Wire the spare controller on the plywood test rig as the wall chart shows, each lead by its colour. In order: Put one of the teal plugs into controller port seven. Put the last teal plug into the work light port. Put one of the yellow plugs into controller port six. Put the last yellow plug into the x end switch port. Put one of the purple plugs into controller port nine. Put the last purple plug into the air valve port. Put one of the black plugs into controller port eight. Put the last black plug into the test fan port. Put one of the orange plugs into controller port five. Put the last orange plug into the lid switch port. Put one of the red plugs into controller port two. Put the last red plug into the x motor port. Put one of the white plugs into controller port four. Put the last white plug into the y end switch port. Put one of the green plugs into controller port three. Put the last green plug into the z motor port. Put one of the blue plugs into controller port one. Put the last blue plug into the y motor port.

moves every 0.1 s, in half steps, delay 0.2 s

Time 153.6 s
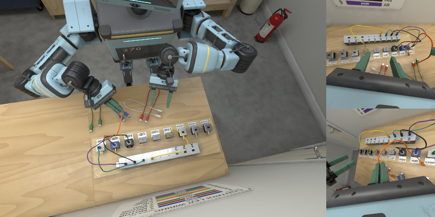C570 R472676310563570466427537442003e375682337 L510681317491575434401500513056e592648361

R572394484461476500500
R565392487466480500500
R553396491473486501500
R539402493481490499500
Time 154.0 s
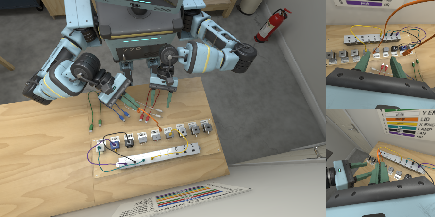C570 R489654306573557461445514418003e391672327 L510681317491575434401500513056e592648361

R528410495488494499500
R519420497494498498500
R511432498
R506442499
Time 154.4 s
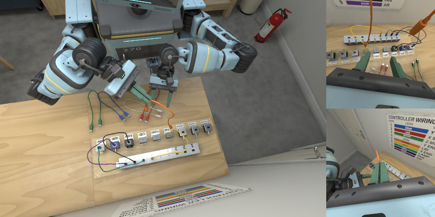C570 R499632304576551459452500412003e403659323 L510681317491575434401500513056e592648361

R504452498
R503462500 L500502497
R500474500 L499518484
R500484500 L495532472
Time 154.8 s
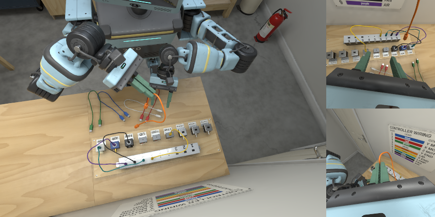C570 R501619304576550459452500412003e408650323 L510681317491575434401500514056e592648361

L496524478
hold
hold
hold
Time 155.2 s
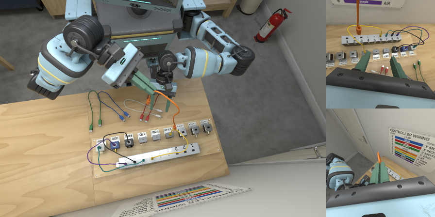C570 R501615304576550459452500412003e410647323 L509686313491575434401500514056e591651359

hold
L500502500
hold
hold
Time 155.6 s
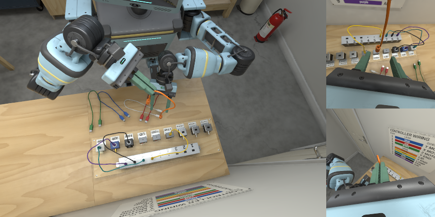C570 R501615304576550458452500412003e410647323 L509686313491575434401500514056e591651360

hold
hold
hold
hold
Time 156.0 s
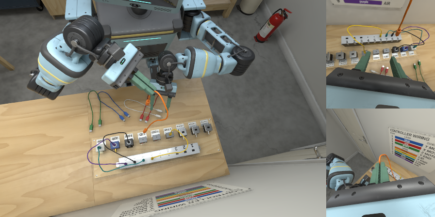C570 R501615304576550458452500412003e410647323 L509686313491575434401500514056e591651359

hold
hold
hold
hold
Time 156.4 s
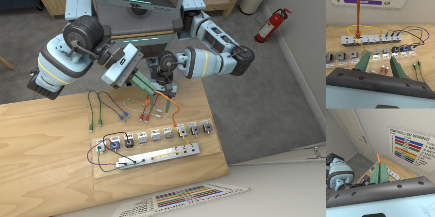C570 R501615304576550458452500412003e410647323 L509686313491575434401500514056e591651359

hold
hold
hold
hold
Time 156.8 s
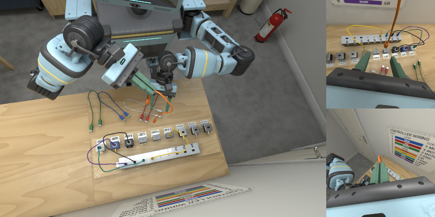C570 R501615304576550458452500412003e410647323 L509686313491575434401500514056e591651359

hold
hold
hold
hold
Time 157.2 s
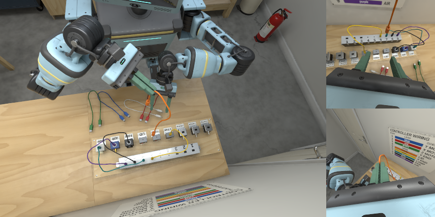C570 R501615304576550458452500412003e410647323 L509686313491575434401500514056e591651359

hold
hold
hold
hold
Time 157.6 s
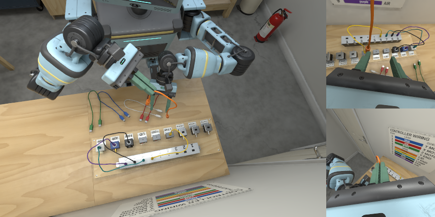C570 R501615304576550458452500412003e410647323 L509686313491575434401500514056e591651359

hold
hold
hold
hold
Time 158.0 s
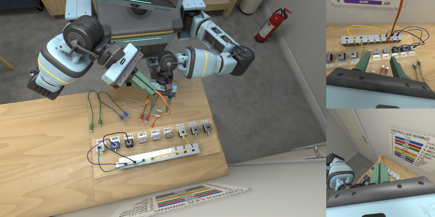C570 R501615304576550458452500412003e410647323 L509686313491575434401500514056e591651359

hold
hold
hold
hold
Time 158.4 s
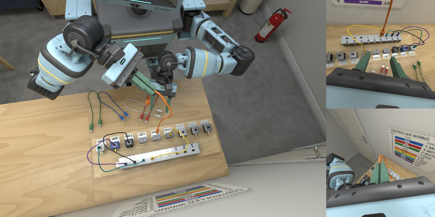C570 R501615304576550458452500412003e410647323 L509686313491575434401500514056e591651359

hold
hold
hold
hold
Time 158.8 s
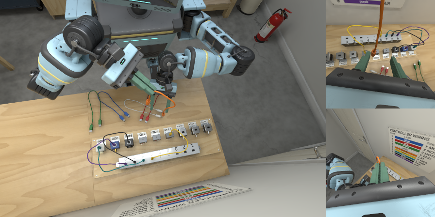C570 R501615304576550458452500412003e410647323 L509686313491575434401500514056e591651359

hold
hold
hold
hold
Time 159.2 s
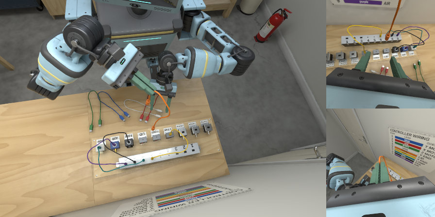C570 R501615304576550458452500412003e410647323 L509686313491575434401500514056e591651359

hold
hold
hold
hold
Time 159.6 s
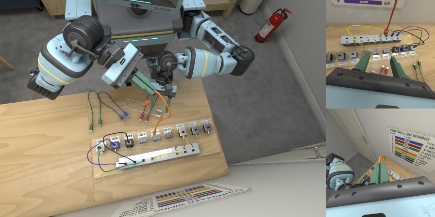C570 R501615304576550458452500412003e410647323 L509686313491575434401500514056e591651359

hold
hold
hold
hold
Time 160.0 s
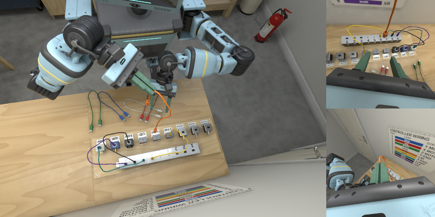C570 R501615304576550458452500412003e410647323 L509686313491575434401500514056e591651359

hold
hold
hold
hold
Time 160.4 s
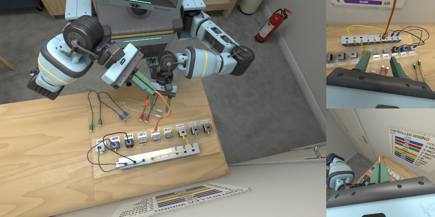C570 R501615304576550458452500412003e410647323 L509686313491575434401500514056e591651359

hold
hold
hold
hold
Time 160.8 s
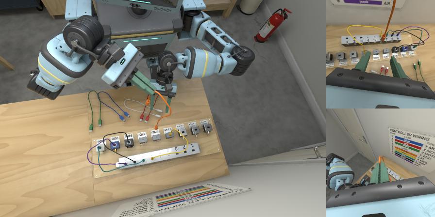C570 R501615304576550458452500412003e410647323 L509686313491575434401500514056e591651359

hold
hold
hold
hold
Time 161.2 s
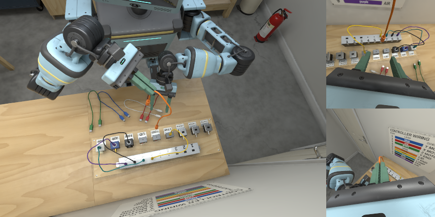C570 R501615304576550458452500412003e410647323 L509686313491575434401500514056e591651359

hold
hold
hold
hold
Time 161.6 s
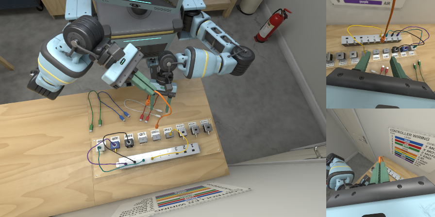C570 R501615304576550458452500412003e410647323 L509686313491575434401500514056e591651359

hold
hold
hold
hold
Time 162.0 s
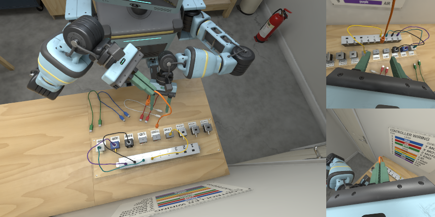C570 R501615304576550458452500412003e410647323 L509686313491575434401500514056e591651359

hold
hold
hold
L501500488497512500492
L501502474496524499484
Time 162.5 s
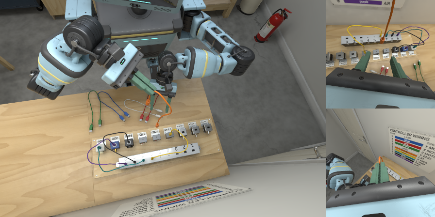C570 R501615304576550458452500412003e410647323 L509686313491575434401500514056e591651359

L501506457493534500500e529518518
L498510443492540501500
L494512442492534501500
L491512450494524501500
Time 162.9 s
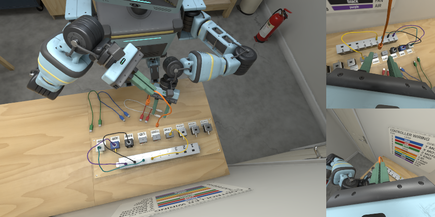C570 R501615304576550458452500412003e410647323 L509687306478572434405501533040e595654362

L491506464496512499500
L492504480497504500460
L494502491
hold
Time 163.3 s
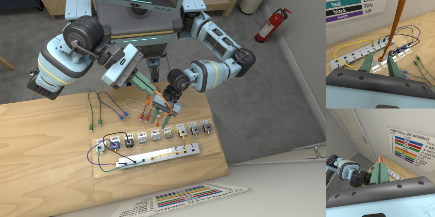C570 R501616304576550458452500412003e410647323 L508689297468570436411502546040e597658362

hold
hold
hold
R498502499 L501500498500502500500
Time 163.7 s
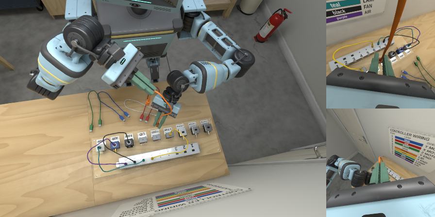C570 R501615304576550458452500412003e410647324 L507689296468569436411502546012e596659362

R497514493 L503502485504510498500
R493532485 L506504470505518496500
R488560475 L511508446506530495500
R482582466e461558500 L515516425507540493500
R481592460 L518528418507544493500
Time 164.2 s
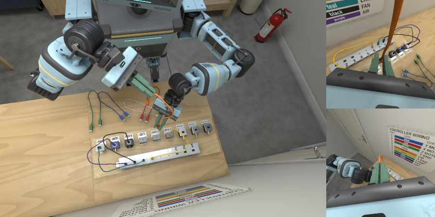C570 R500619303576550458452500412003e408650323 L508690293464571440415502553012e596659362

R479590461500502500500 L517538424505546496500
R480594462 L515556433503548500500
R482590463500502503500 L513566443500546500500
R480592462 L510580458499542502500
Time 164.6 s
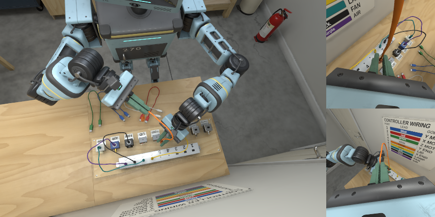C570 R496637295576550458451500413003e400664324 L511696277451576458436501577012e590664357

R482590463500502500500 L506584470498538503500
R482582466 L505584482498526503500
R485568472 L502572490498516503500
R489550480 L502552497e485520497
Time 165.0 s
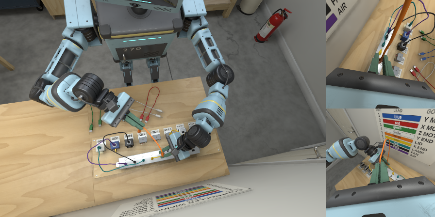C570 R492657286575550457450500413003e393678327 L514712268438575476464500593012e577676352

R494530488499502502500 L501530498
R496514495 L501512498
L500504500
hold
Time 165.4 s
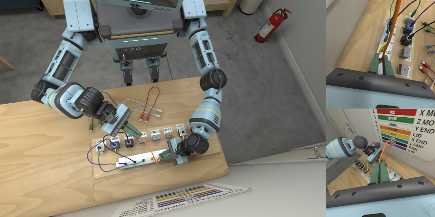C570 R490669282575550456450499414003e390684329 L514724266436574480471500596012e573681351

hold
hold
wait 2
L493504503500502503500
L488506504499500504500
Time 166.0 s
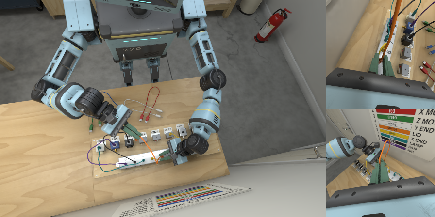C570 R490669282574550456449499414003e390685329 L514725266436574480471500596012e573681351

L490510503
L497510500
L499512502
L499510502
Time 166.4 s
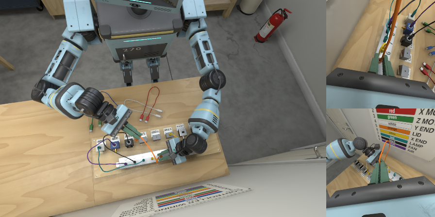C570 R490669282574550456449499414003e390685329 L512726267435573480470500596012e573683351

L500510500
L500510500
hold
hold
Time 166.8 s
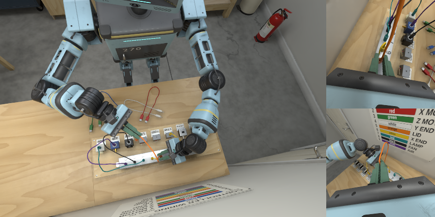C570 R490669282574550456449499414003e390685329 L512728267434573480470500596012e573684351

hold
L498510499
L498514499502500497500
L498520499
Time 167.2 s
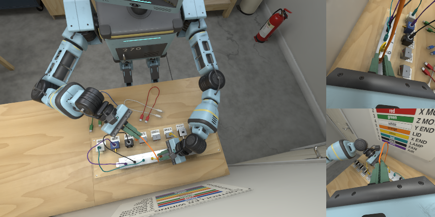C570 R490669282574550456449499414003e390685329 L512728267434573480470500596012e572684351

L500522500
L500528500
L500532500
L502532501
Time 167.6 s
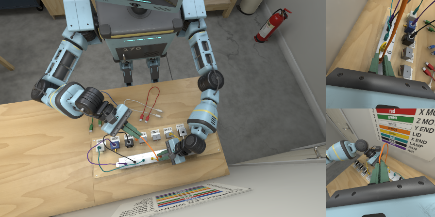C570 R490669282574550456449499414003e390685329 L512729267435573480470500596012e571685351

hold
L500514500
L500508500501502498500
L500506500
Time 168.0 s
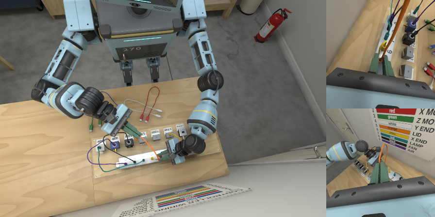C570 R490669282574550456449499414003e390685329 L512730267434573480470500596012e571686351

hold
hold
hold
L500506500501500498518
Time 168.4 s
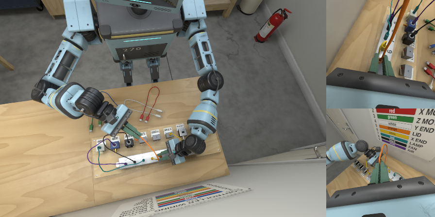C570 R490669282574550456449499414003e390685329 L512730267434573480471500596012e571686351

hold
hold
hold
L503498500
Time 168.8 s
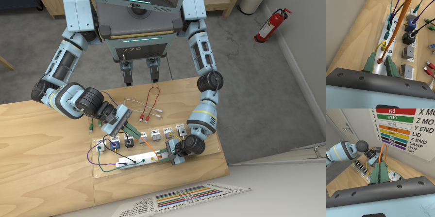C570 R490669282574550456449499414003e390685329 L512731267435573481471499596030e571686351

L512488504
L526472508
L549448514
L565428519e564466520
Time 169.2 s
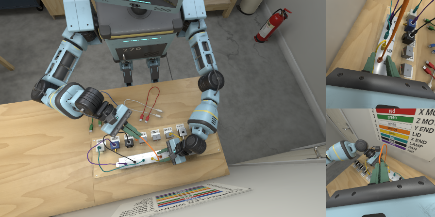C570 R490669282574550456449499414003e390685329 L514729267435573481471500596030e572685351

L573418522500494500500e570458525
L564420523501488498513e567460530
L520426534501482498500e560464530
L472438547502478497524
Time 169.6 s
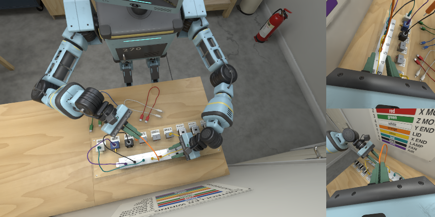C570 R490669282574550456449499414003e390685329 L528714271436573478468500595030e585679356

L435448552502476497500
L418458550501474498500
L410468549500474500500
L409472546502474501500
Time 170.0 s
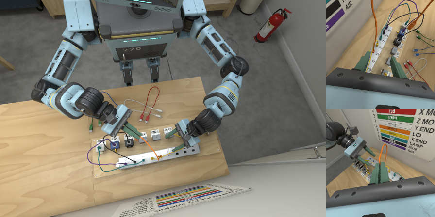C570 R490669282574550456449499414003e390685329 L521701281442575468452500588056e595671361

L418476540502474501500e477462484
L429478536499476502500e474464484
L448486525499482502500e479478488
L469492513500488503500e484488491
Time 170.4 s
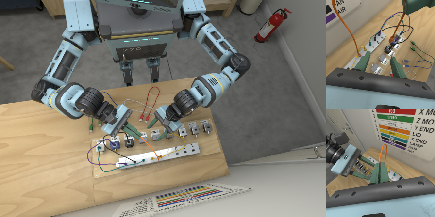C570 R490669282574550456449499414003e390685329 L502695290449575457436501577056e593664359

L488500506
L496498502500498500500
L500500500
R500500500
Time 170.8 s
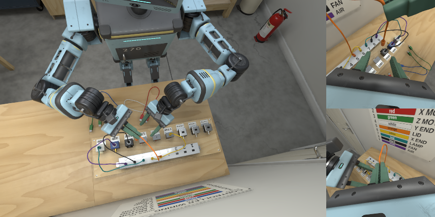C570 R490669282574550456449499414003e390684329 L496693293452574453430500572056e589660357

hold
hold
L493502493497500508491
L484506484496500517484
L472510473495500521500
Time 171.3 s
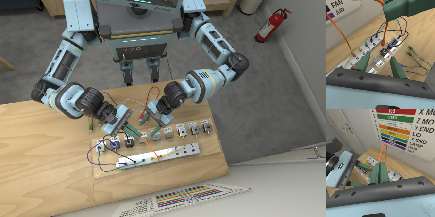C570 R490669282574550456449499414003e390684329 L496693293452574453430500571056e589660357

L462512464493500524500
L462512464493500520500
L467512470497500515500
L478506480497500508500
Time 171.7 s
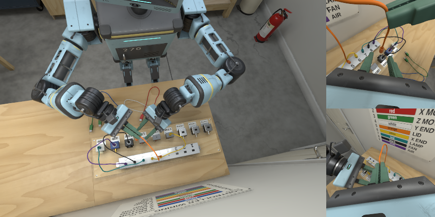C570 R490669282574550456449499414003e390684329 L490695287442565450431493572040e587667356

L486504488498500503500
L495502494
hold
hold
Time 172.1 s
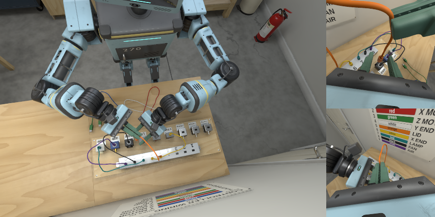C570 R490669282574550456449499414003e390684329 L485696283438559449431490572040e583671354

L500500500500498500460
hold
L499500502500500500500
hold
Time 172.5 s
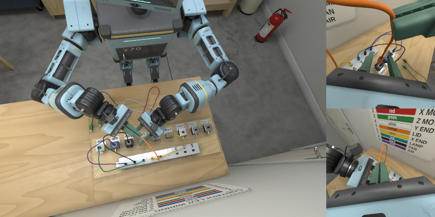C570 R490669282574550456449499414003e390684329 L485697282438559449431490571040e583671354

L500500500
hold
hold
hold
hold
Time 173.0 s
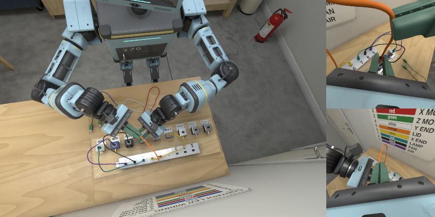C570 R490669282574550456449499414003e390684329 L485697282438559449431490571012e583671354

hold
R500498500501500498522
R499496502 L502502501
R487492508503502502500 L508508510502490497500
R470490515507504507500 L512520521506478492500
R441498525514512512500 L516546523505464489500
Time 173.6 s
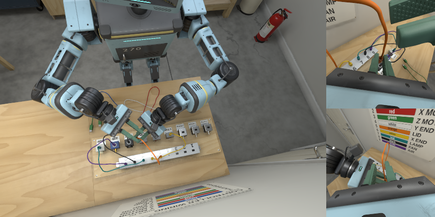C570 R489669282574550456449500414025e390685329 L485697283439560448430490571012e583671354

R416516529520518517500e446474521 L520574521505454486500e486520495
R407538528524524522500 L517588514501450488500e474536492
R408556524527528524500 L513586506497452490500e464546489
R411568519526530526500 L510580500496462495500e464550492
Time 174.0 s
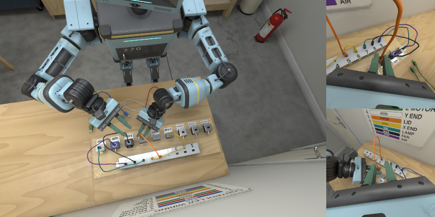C570 R475670287564562455440504420025e382680332 L489709287460566436413494548012e582673354

R413570517523530526500 L508570499496472495500e471546497
R421562515520530524500 L504548501497484498500e480530501
R435556513517528521500 L502528501498494499500
R455540508511520515500 L500512500
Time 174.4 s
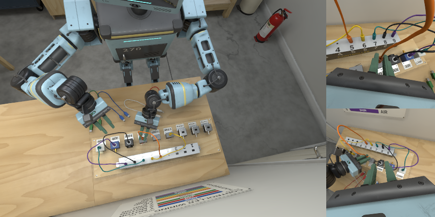C570 R456684291541580456423504436025e372678338 L491725288481565427403499525012e575683352

R472526505506512509500 L500506500
R486512502504506505500
hold
hold
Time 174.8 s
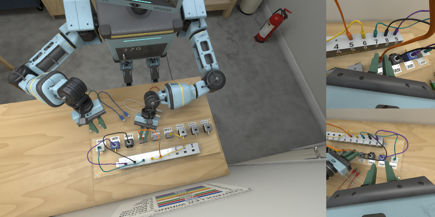C570 R447692293527586457415501447025e369678341 L491727288482565426403500523012e574685352

hold
hold
hold
hold
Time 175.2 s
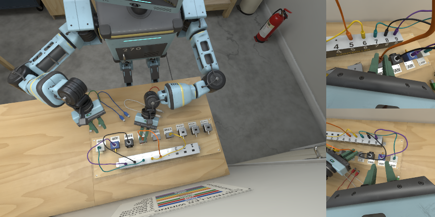C570 R447692293527587458415501448025e369678341 L491727288482565426403500523012e574685352

L502504501500498500500
L500508503
L499510502
L500508500
L500508500
L500508500
